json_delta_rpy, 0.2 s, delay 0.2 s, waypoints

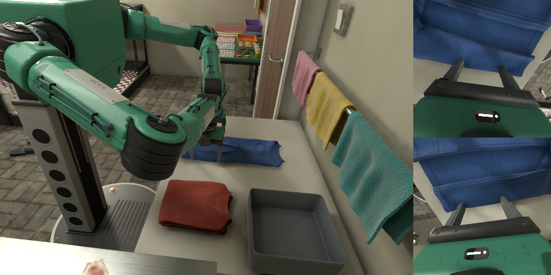R 484 -70 18, 0 0 -100, 100 -1 0, 85. L 489 79 18, 0 0 -100, -100 0 0, 85. Base. Camera 547 -779 571, -7 83 -55, 99 10 3

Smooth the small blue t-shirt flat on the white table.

{"right": {"position": {"x": 0.0, "y": 0.0, "z": 4.0}, "rotation": {"roll": 0.1, "pitch": -0.1, "yaw": 0.0}}, "left": {"position": {"x": -0.2, "y": 2.0, "z": 2.0}}, "base": {"forward": 0.0, "left": -0.1, "turn_left": 0.0}}
